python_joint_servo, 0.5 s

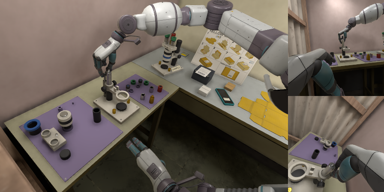R joints 125 53 -104 93 111 -44 -30, 800 -206 169, 4 3 -100, 49 87 5, 0, tips 23 46 153, 25 70 155, 9 56 79. L joints 1 12 -12 141 28 -42 10, 458 18 31, 32 -60 -73, -89 9 -46, 119, tips 21 14 152, 30 -130 154, 6 -130 154. Torso joints 419. Base. Camera 402 366 636, 22 -72 -65, -91 -39 13
right.servo_j([2.175, 0.922, -1.820, 1.622, 1.933, -0.761, -0.527])
right.gripper.move(0.000)
right.move_thumb(0.023, 0.046, 0.153)
right.move_index(0.025, 0.070, 0.155)
right.move_middle(0.009, 0.056, 0.079)
left.servo_j([0.014, 0.213, -0.203, 2.464, 0.494, -0.740, 0.166])
left.gripper.move(0.119)
left.move_thumb(0.021, 0.014, 0.152)
left.move_index(0.030, -0.130, 0.154)
left.move_middle(0.006, -0.130, 0.154)
torso.move(0.419)
base.move(0.000, 0.000, 0.000)

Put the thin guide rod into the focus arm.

right.servo_j([2.163, 0.938, -1.815, 1.645, 1.908, -0.709, -0.520])
right.move_thumb(0.027, 0.062, 0.148)
right.move_index(0.027, 0.056, 0.150)
right.move_middle(0.009, 0.055, 0.079)
left.servo_j([0.014, 0.214, -0.202, 2.463, 0.495, -0.739, 0.166])
left.move_thumb(0.021, 0.013, 0.152)
